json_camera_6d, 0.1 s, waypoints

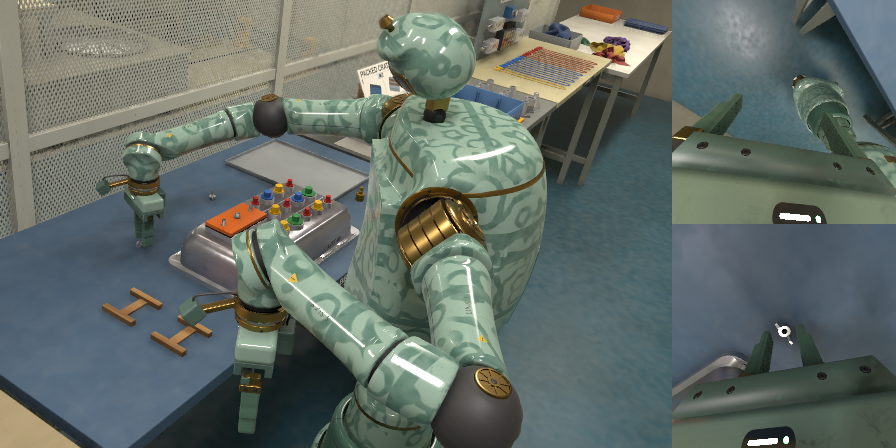R -437 29 1501, -14 86 49, -59 -47 66, 34. L -111 220 877, -15 86 48, -1 -49 87, 110. Base. Camera 839, 15 -86 -48
{"right": {"position": [-0.437, 0.029, 1.501], "rotation": [-0.796, 0.192, -0.573, -0.588, -0.469, 0.659], "gripper": 0.034}, "left": {"position": [-0.111, 0.220, 0.877], "rotation": [-0.989, -0.123, -0.078, -0.008, -0.487, 0.873], "gripper": 0.110}, "base": [0.000, 0.000, 0.000]}

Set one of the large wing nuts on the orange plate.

{"right": {"position": [-0.439, 0.036, 1.505], "rotation": [-0.791, 0.195, -0.580, -0.594, -0.468, 0.654], "gripper": 0.034}, "left": {"position": [-0.111, 0.220, 0.877], "rotation": [-0.989, -0.125, -0.079, -0.008, -0.488, 0.873], "gripper": 0.110}, "base": [0.000, 0.000, 0.000]}
